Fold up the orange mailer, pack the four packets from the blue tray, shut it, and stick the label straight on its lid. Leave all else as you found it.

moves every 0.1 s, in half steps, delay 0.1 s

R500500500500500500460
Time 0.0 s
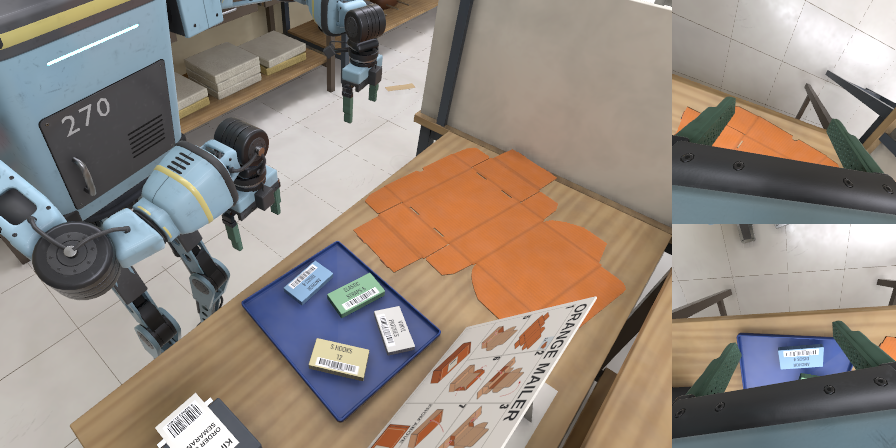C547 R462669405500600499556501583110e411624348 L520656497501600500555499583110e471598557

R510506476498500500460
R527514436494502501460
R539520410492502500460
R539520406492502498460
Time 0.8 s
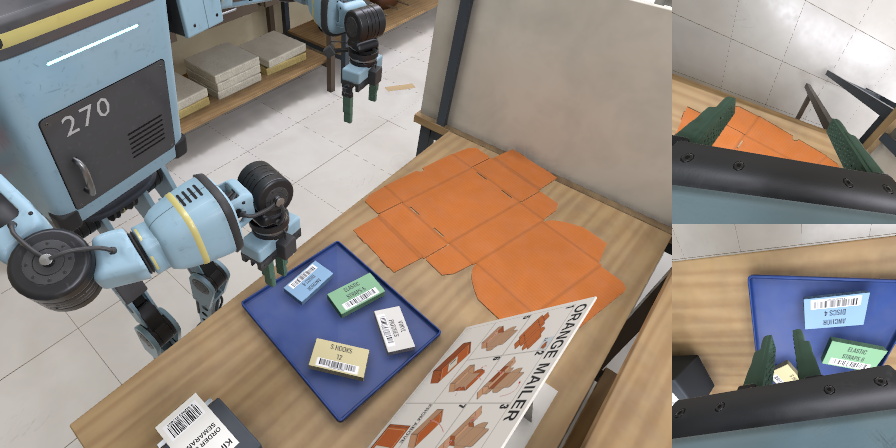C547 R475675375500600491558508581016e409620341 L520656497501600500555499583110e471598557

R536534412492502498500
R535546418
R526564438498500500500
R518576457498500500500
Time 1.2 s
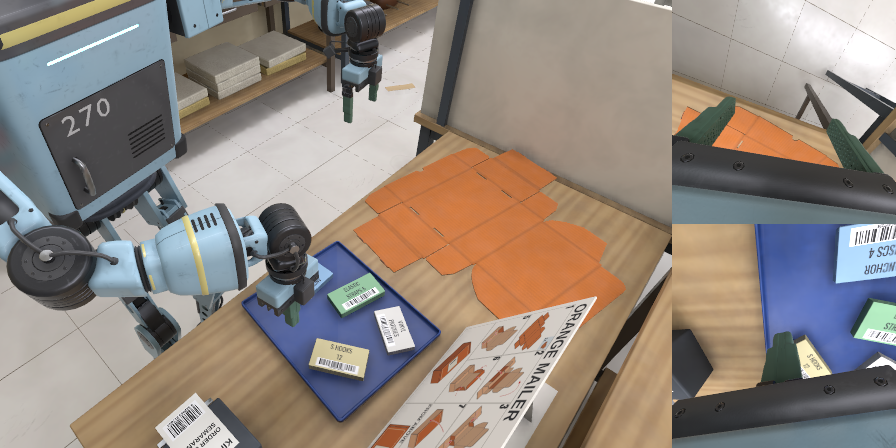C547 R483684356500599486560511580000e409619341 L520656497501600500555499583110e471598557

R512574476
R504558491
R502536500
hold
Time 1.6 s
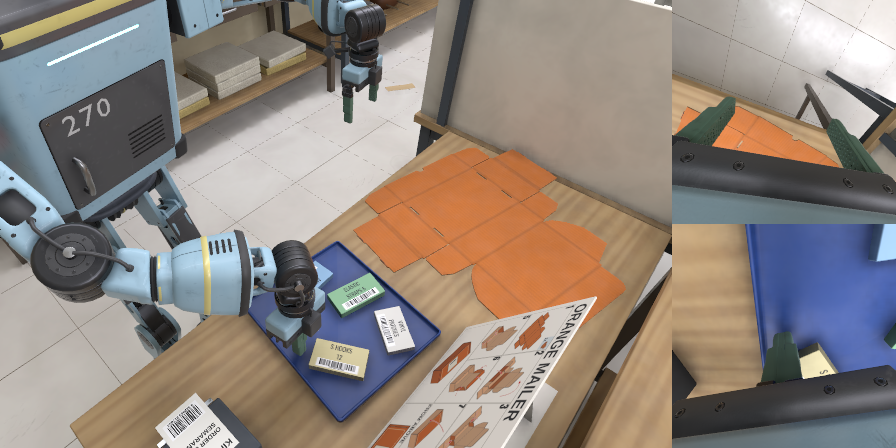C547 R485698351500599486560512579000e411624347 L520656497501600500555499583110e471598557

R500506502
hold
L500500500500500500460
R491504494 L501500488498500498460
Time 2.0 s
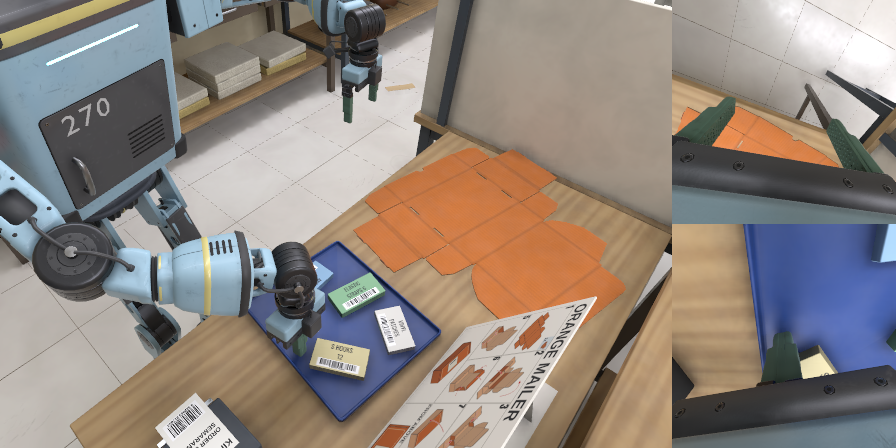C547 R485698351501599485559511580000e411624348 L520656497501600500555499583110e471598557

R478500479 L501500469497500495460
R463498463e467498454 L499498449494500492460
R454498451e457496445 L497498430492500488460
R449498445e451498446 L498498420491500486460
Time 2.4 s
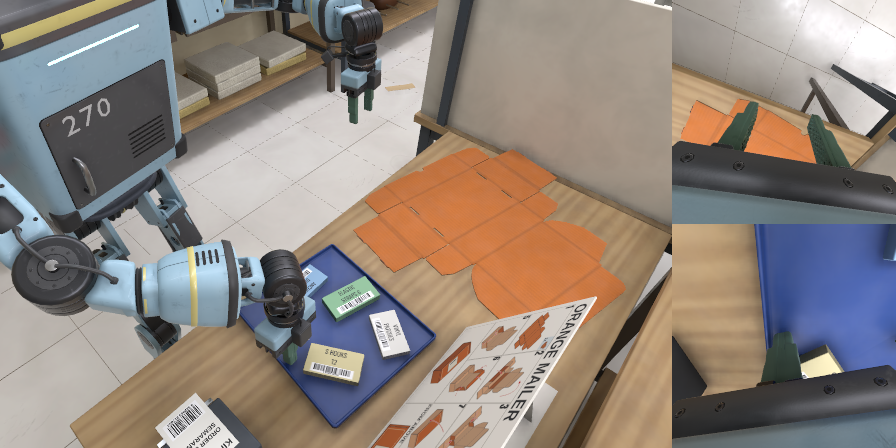C547 R479698346501599485559511580000e407624342 L520656489505600497555500583053e472604555

R447502443e448500449 L498498416491500486460
R449502445e449498454 L498498418491500486469
R448502447 L496498417491502486500
R453500453 L496498417489502485500
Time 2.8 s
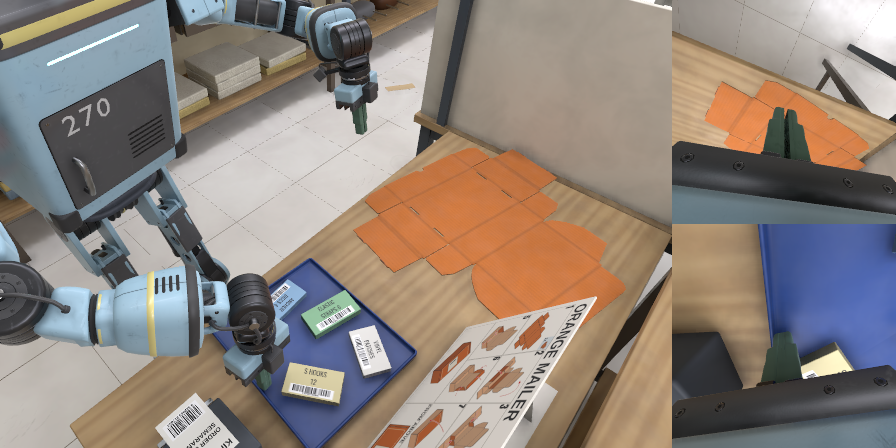C547 R468698334501599486559511580000e396624330 L519656471516598490555499583000e476618545

R464500461 L496498415489500485500
R482482480498498500500 L498500418491500486500
R500454498498494500500 L498500418491500486500
R508434508493482496500 L498498418489500485500
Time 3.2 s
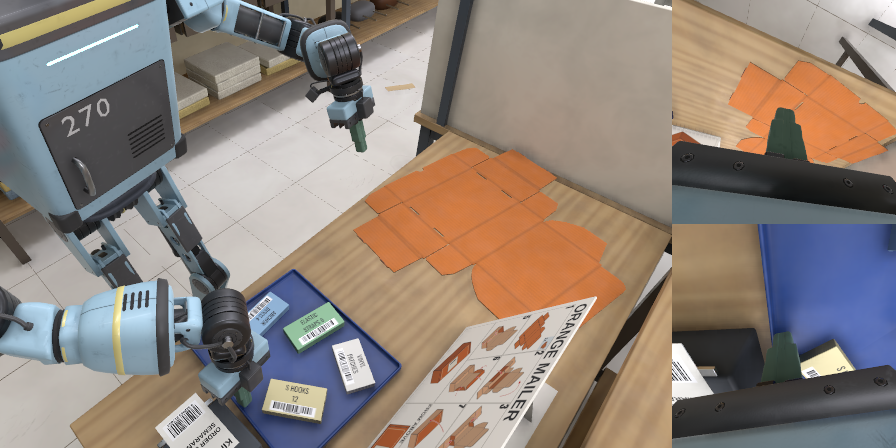C547 R462695327501599485558512580000e387623324 L519656453527595483555499583000e480627533

R506434508485468493500 L498498418489500485500
R505436505480458489500e481464473 L496500415489500487500
R502438502480454487500e476462472 L496498417489500485500
R500438500480454487500 L498498420491500486500
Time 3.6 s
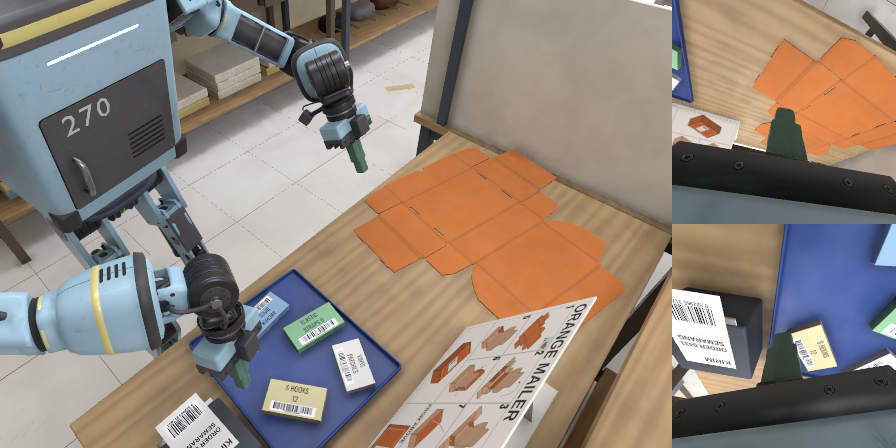C547 R463681329513596475537519591000e385616319 L518655434537590475555500583000e482635519

R496438499480456489500 L497500421491502486500
R491436496480456489500 L499500430490502488500
R487434493480454489500 L500498447492500490500
R487434493480454487500 L499498467
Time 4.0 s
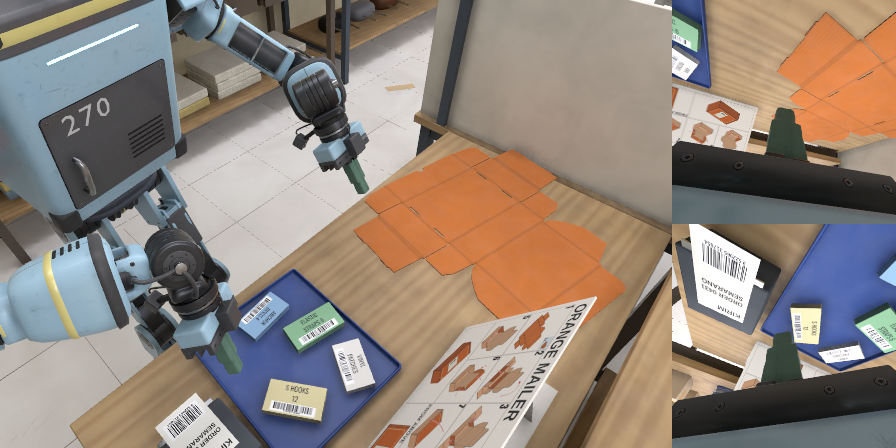C547 R461666328531590468507531595000e377609313 L518655418545584470556500583000e482639506

R485436493480456487500 L499500487
R489454493485468493500
R497480497495486497500
hold
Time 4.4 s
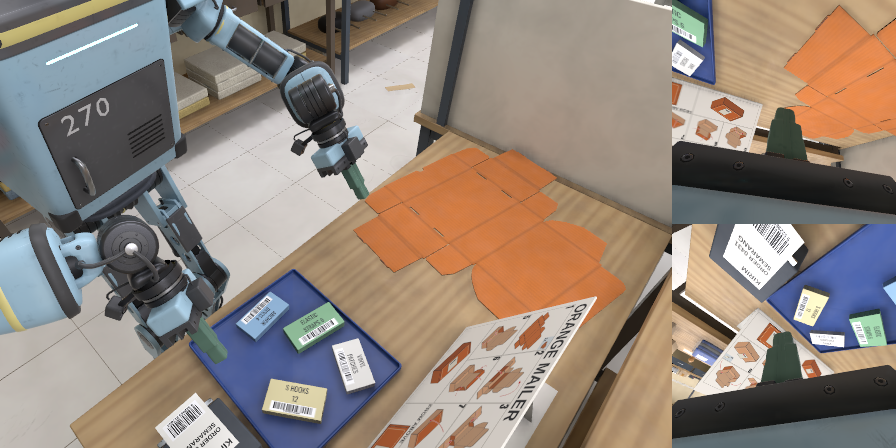C547 R459655327546583468483543589000e366603309 L518655415546583469556500583000e482640502

R502502500500500500500
hold
Re500508502
Re495530505
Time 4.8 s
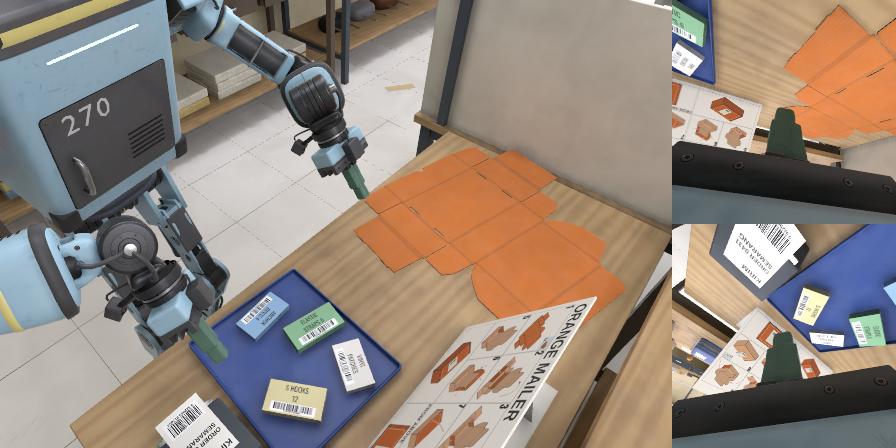C547 R459655327546583469483543589000e365603309 L518655415546583469556500583000e482640503

Re492550510
Re493556515
Re494554517
Re494556519
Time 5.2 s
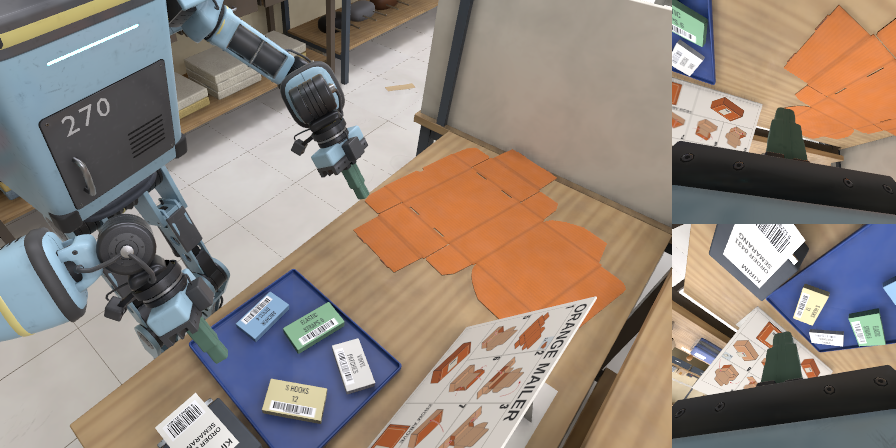C547 R459655327546583469483543589000e364615311 L518655415546583469556500583000e482640503

Re497558524
Re498556526
R498502500e499556531
Re500558535
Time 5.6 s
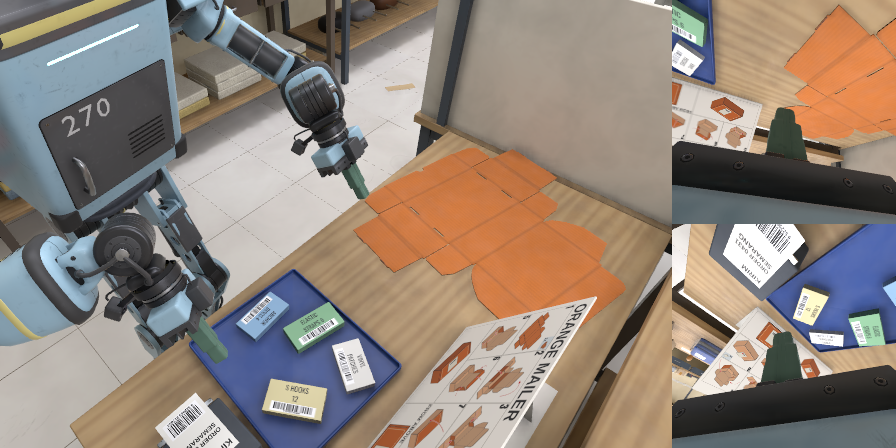C547 R459655327547583469483543589000e363624315 L518655415546583469556500583000e482640503

Re504556538
R500500500500502500500e507556541
Re510554545
R500502500e511554550
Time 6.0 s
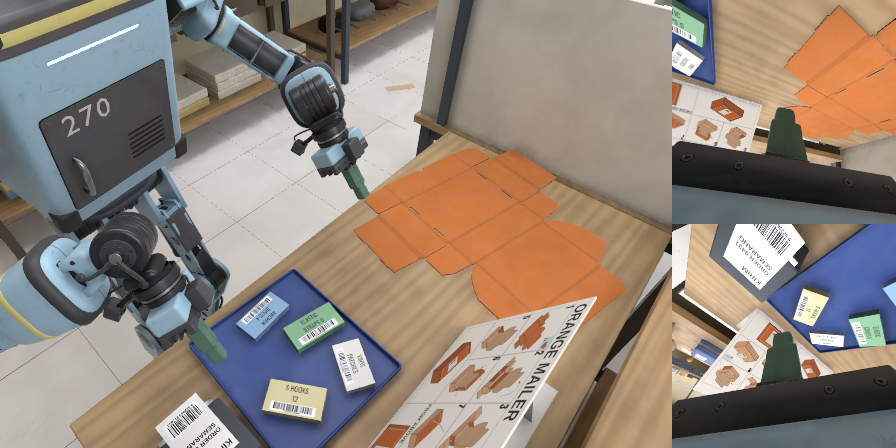C547 R459655327546583469483543589000e364637324 L518655415546583469556500583000e482640503

Re514552554
Re516550557
Re519544560
R498500500e521540562
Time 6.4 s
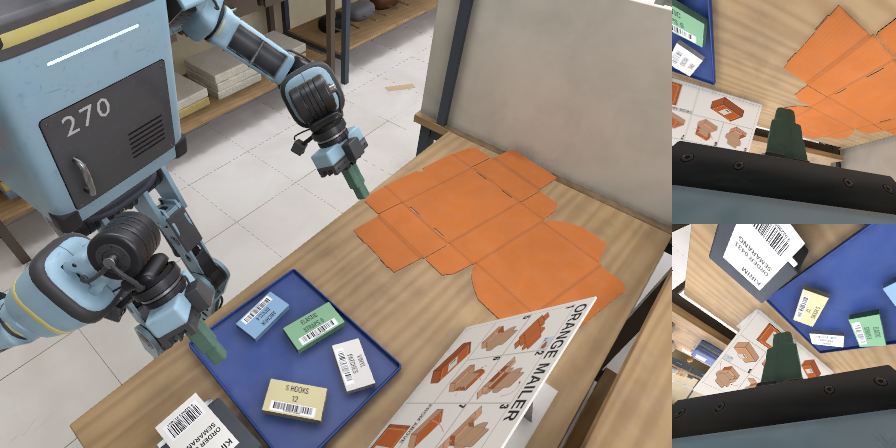C547 R459655327547583469483543589000e367648335 L518655415546583469556500583000e482640502

R498502500500500502500e517526545
hold
hold
hold
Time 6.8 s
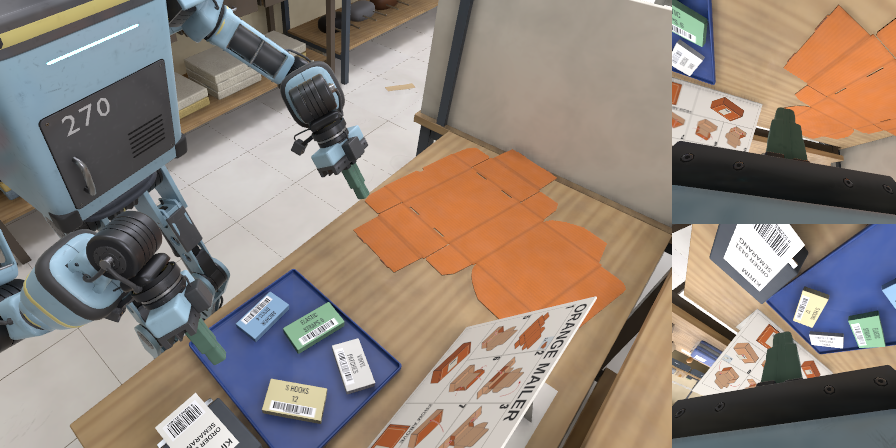C547 R459655327546583469483543589000e370654344 L518655415546583469556500583000e482640503

Le493510494
L500500498e475530482
Le459546470
L500498500e453548465
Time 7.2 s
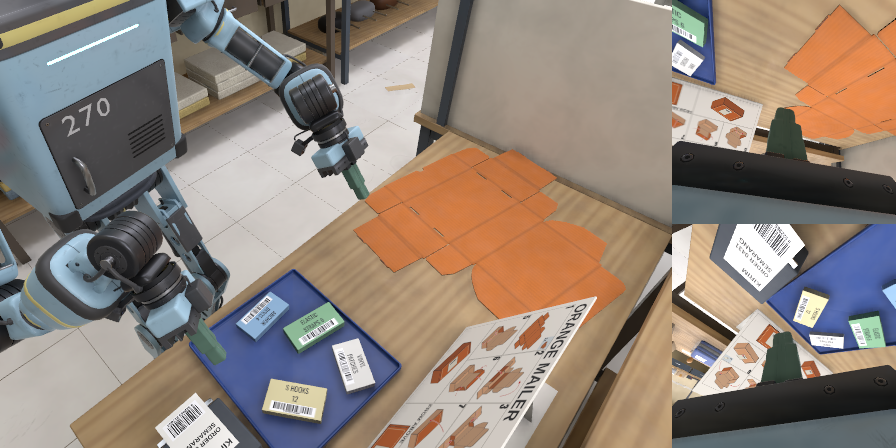C547 R459655327546583469483543589000e370654344 L518655415546583469556500583000e480643501

Le451546460
Le450542458
Le449538454
Le447534451
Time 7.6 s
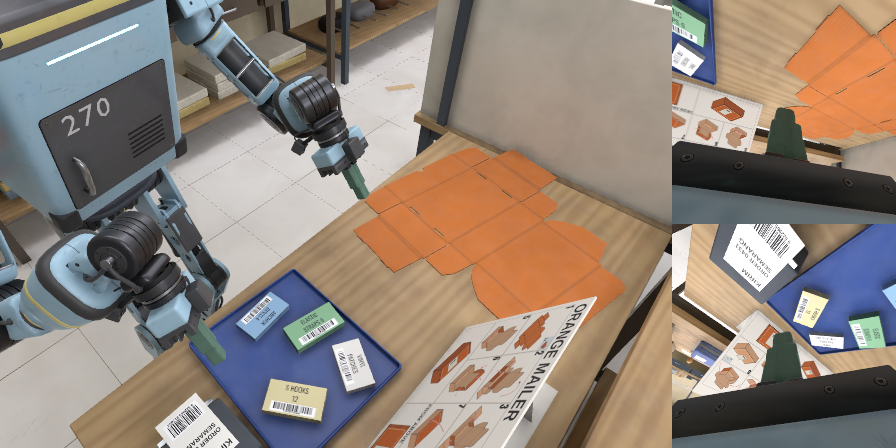C547 R459655327546583469483543589000e370654344 L518655415546583469556500583000e469653492

L500500500500500498500e446530449
Le446524447
Le454516451
hold
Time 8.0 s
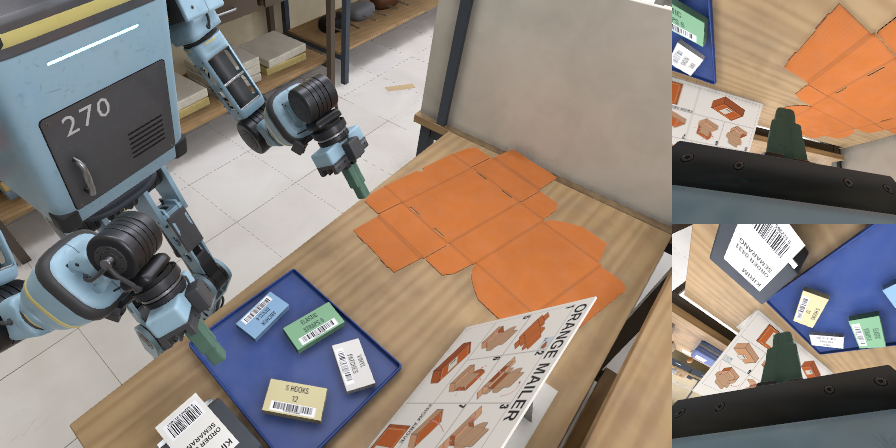C547 R459655327546583469483543589000e370654344 L518655415546583468556500583000e458659481

hold
L502500500
hold
hold
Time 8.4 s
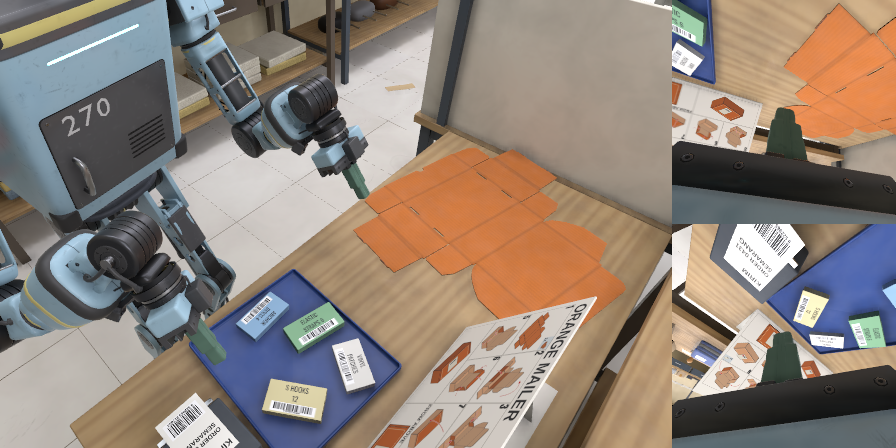C547 R459655327546583469483543589000e370654344 L518655415546583469556500583000e455660477

hold
B500502499
B500505498
B501507497
B501510496
B501513494
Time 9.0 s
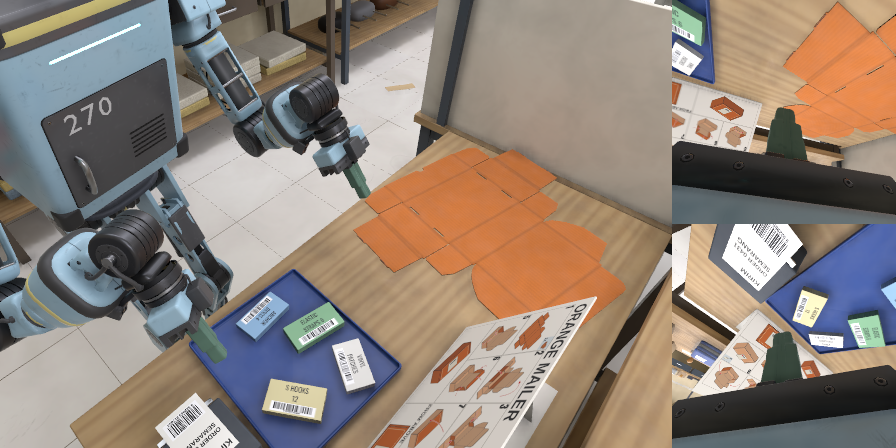C547 R459655328546583469483543589000e370654346 L519655416546583469556500583000e456660478

B502515493
B502517493
B502519492
B502522490
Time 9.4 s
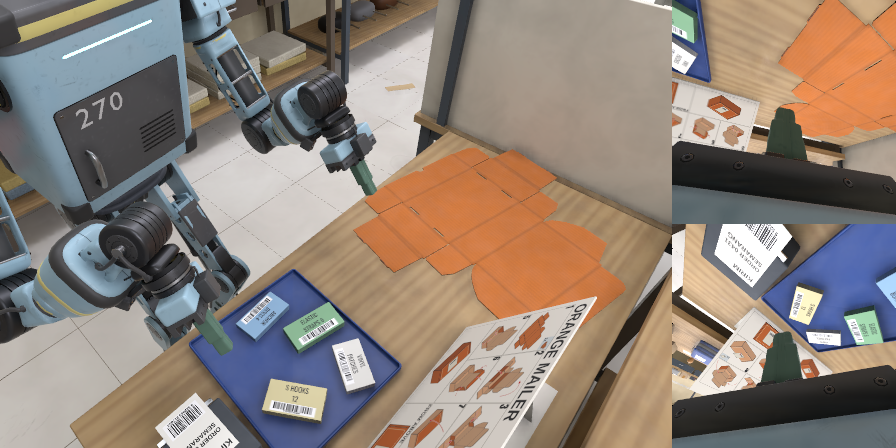C547 R461655331545583468485543589000e373654351 L522655418546583468558500581000e461660482

B502524489
B503526489
B503528488
B503530487
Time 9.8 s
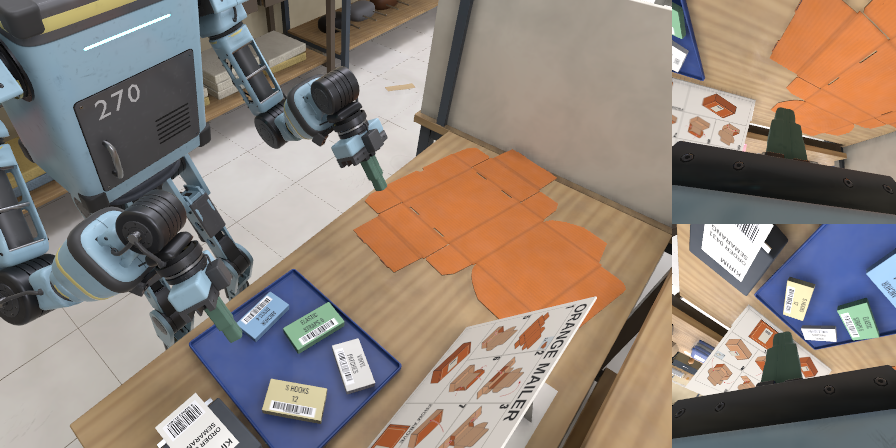C547 R464655337544583466488543590000e376654359 L528655421545583466561500580000e469660487

B503531486
B504533486
B504534485
B504535484
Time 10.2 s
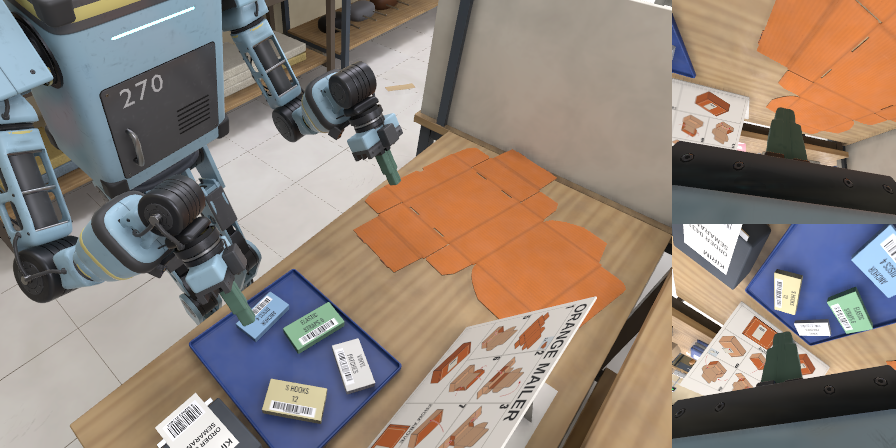C547 R469655344543583464492543590000e382654370 L536655426543583464564500577000e480660494

B504537484
B504538484
B504538483
B504538483
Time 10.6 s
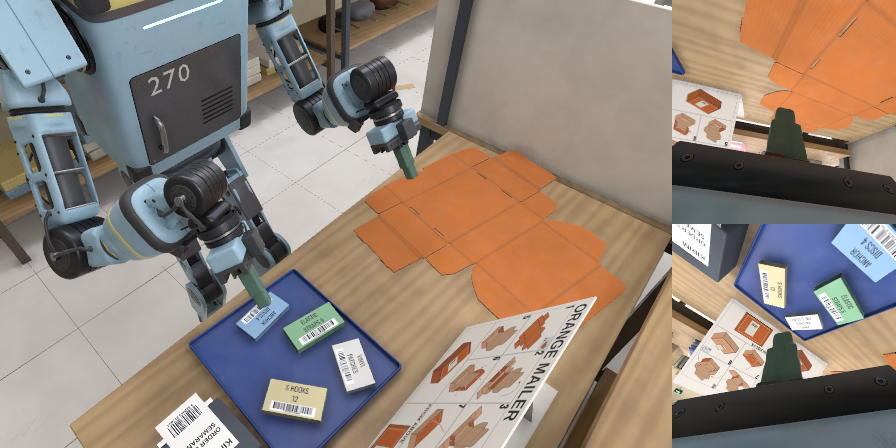C547 R475655353541583462497543590000e391654385 L547655431541583462568500573000e496660503

B505539483
B505539483
B504539483
B504539483
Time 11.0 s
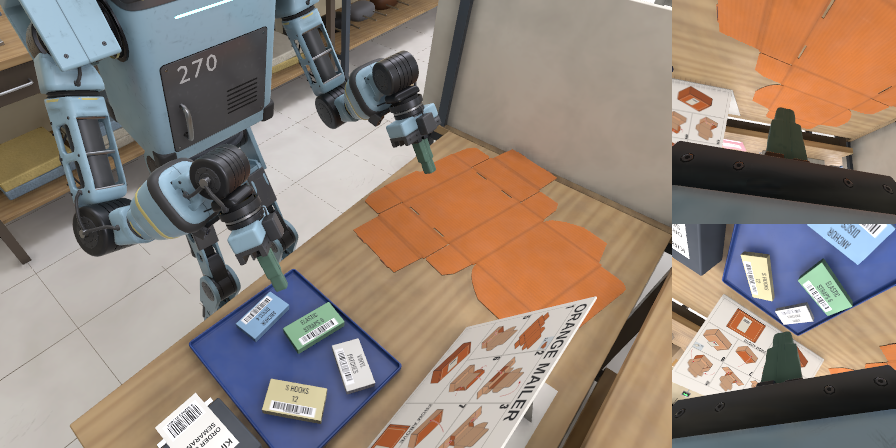C547 R481655360539583460501543590000e397654395 L556655435539583460571500570000e507660508

B504539483
B504538483
B504538483
B504537484
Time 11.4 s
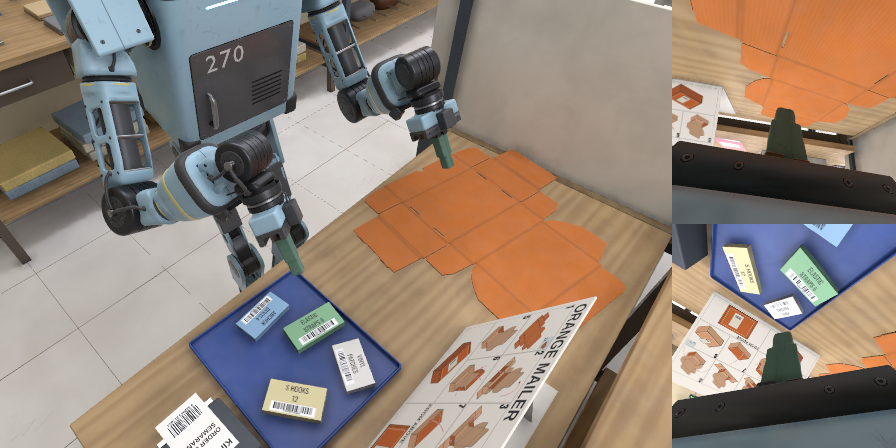C547 R487655368537583458506543590000e405654407 L566655439537583458575500566000e521660515

B504535484
B504534485
B504533486
B504532486
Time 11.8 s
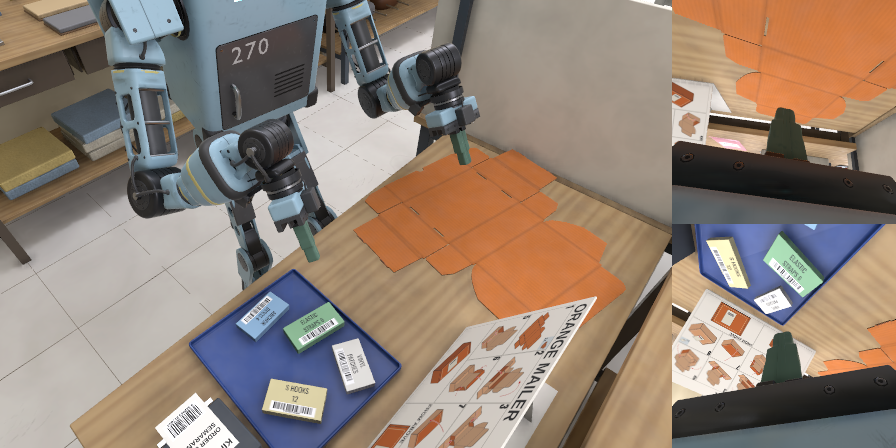C547 R494655375535583456510543590000e414654418 L576655442535583456578500562000e535660520

B503530486
B503528487
B503527489
B502525490
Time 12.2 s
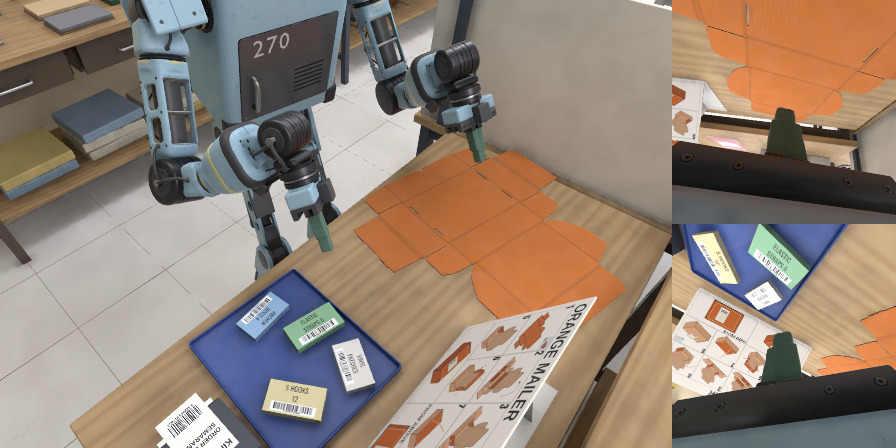C547 R500655381533583455514543589000e422654427 L585655444533583455581500559000e547660524

B502522490
B502520491
B502518492
B502515493
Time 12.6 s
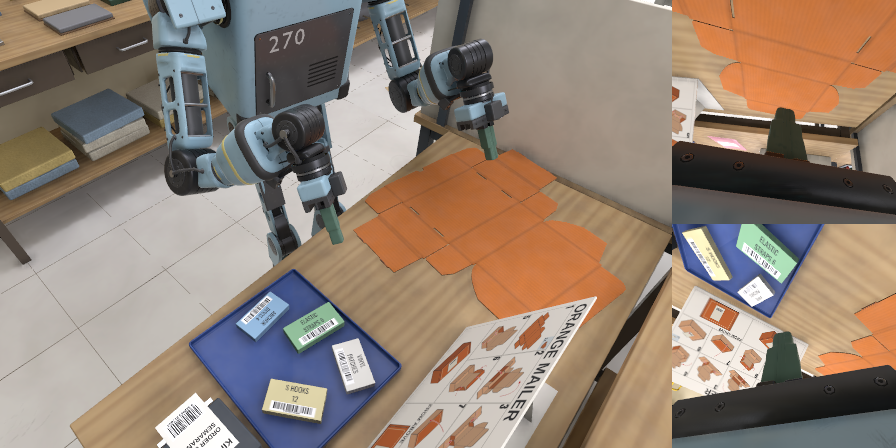C547 R505655385531583454517543589000e429654435 L592655445532583454583500556000e557660527

B501513494
B501510496
B501508497
B500505498
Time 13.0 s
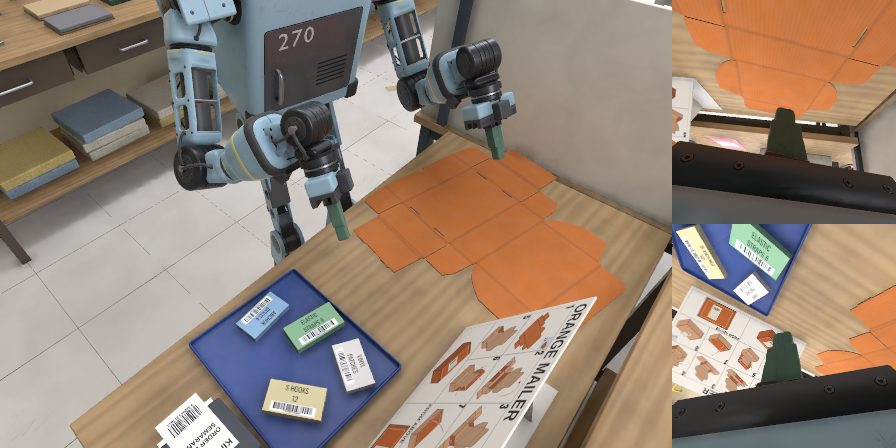C547 R507655387531583453518543589000e431654437 L595655446531583453583500555000e561660528

B500503499
hold
hold
R506502501502498502500 L506502501502500500500
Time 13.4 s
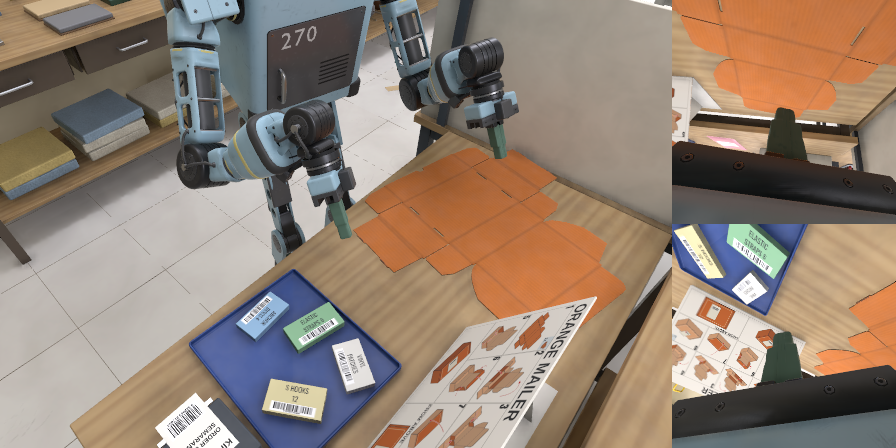C547 R508655388531583453518543588000e432654438 L596655446531583453584500555000e562660528

R535516518504486509500 L537516517510498502500
R568530534508472518500 L570530534520498504500
R583536541509466523500 L587538542525498506500
R583536541511466523500 L587538540525498506500
